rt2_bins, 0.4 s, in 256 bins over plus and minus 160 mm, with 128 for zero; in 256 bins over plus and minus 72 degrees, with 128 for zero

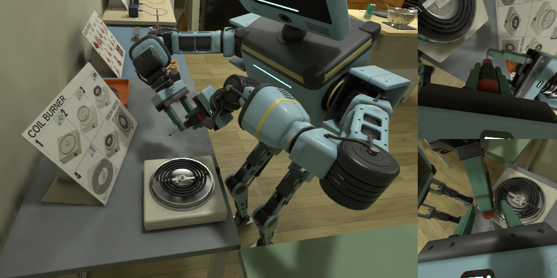R 433 -49 206, -29 65 -70, 91 42 1, 55. L 425 -31 220, 26 -61 -75, 31 -68 66, 29. Base. Camera 762 506 681, -46 -61 -64, -84 54 8

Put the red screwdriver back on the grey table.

0 128 128 128 128 128 128 219 128 128 128 128 128 128 254 128 128 128
